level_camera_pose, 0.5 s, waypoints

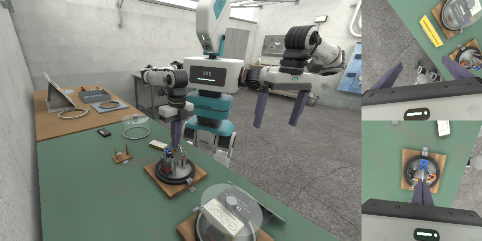R -7 363 573, 0 100 -1, 78 0 63, 1. L 330 229 514, 0 100 0, -98 0 -19, 128. Base. Camera 1363, 1 41 91, 100 -3 0
R498591393500600499578500563001 L582557379500600500402500481128 B500500500

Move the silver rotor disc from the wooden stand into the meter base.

R498594393499600500578501563000 L582557378
